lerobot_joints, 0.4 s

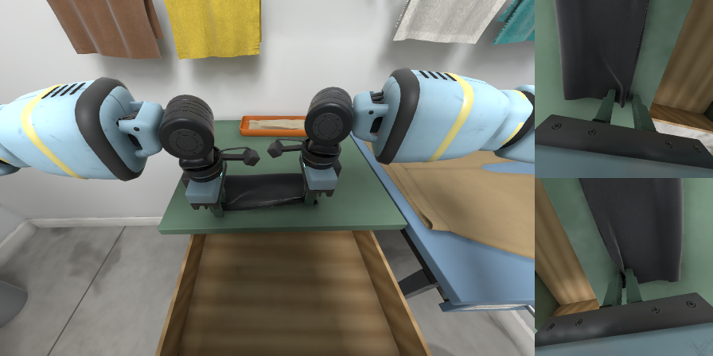R joints 139 28 -100 102 100 -84 -19, 510 -99 815, 0 -1 -100, 100 2 0, 9. L joints 136 33 -96 111 94 -85 -11, 490 110 816, 8 -1 -100, -100 -1 -8, 30. Torso joints 251. Base. Head 0 45. Camera 241 0 1153, 71 0 -71, 0 -100 0
{"right_j1.pos": 139.4, "right_j2.pos": 27.9, "right_j3.pos": -100.3, "right_j4.pos": 102.3, "right_j5.pos": 100.2, "right_j6.pos": -83.9, "right_j7.pos": -18.5, "right_grip.pos": 8, "left_j1.pos": 136.4, "left_j2.pos": 32.6, "left_j3.pos": -95.6, "left_j4.pos": 111.5, "left_j5.pos": 93.7, "left_j6.pos": -85.3, "left_j7.pos": -11.2, "left_grip.pos": 27, "t1.pos": 251.2, "forward.pos": 0.0, "left.pos": 0.0, "turn_left.pos": 0.0, "pan.pos": -0.1, "tilt.pos": 45.0}

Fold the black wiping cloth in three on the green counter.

{"right_j1.pos": 139.1, "right_j2.pos": 27.9, "right_j3.pos": -100.5, "right_j4.pos": 102.1, "right_j5.pos": 100.0, "right_j6.pos": -83.8, "right_j7.pos": -18.7, "right_grip.pos": 7, "left_j1.pos": 135.9, "left_j2.pos": 32.4, "left_j3.pos": -95.8, "left_j4.pos": 111.1, "left_j5.pos": 93.2, "left_j6.pos": -85.0, "left_j7.pos": -11.2, "left_grip.pos": 27, "t1.pos": 251.1, "forward.pos": 0.0, "left.pos": 0.0, "turn_left.pos": 0.0, "pan.pos": -0.2, "tilt.pos": 44.9}
